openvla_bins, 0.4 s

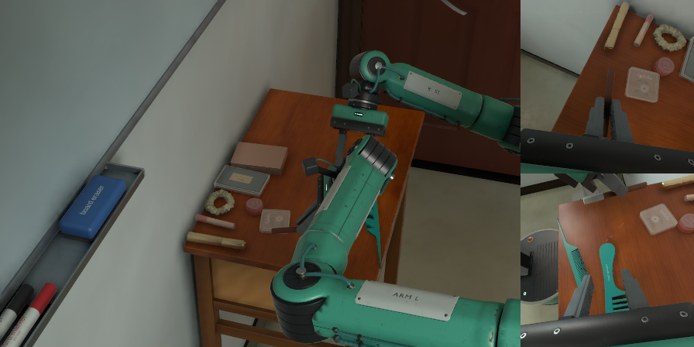R 187 -15 1799, -20 98 -3, -95 -18 26, 40. L 85 100 1685, -55 59 58, 6 -67 74, 10. Camera 1191, -2 -78 -62

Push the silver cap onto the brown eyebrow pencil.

128 128 128 128 128 128 92 128 149 140 119 117 150 0
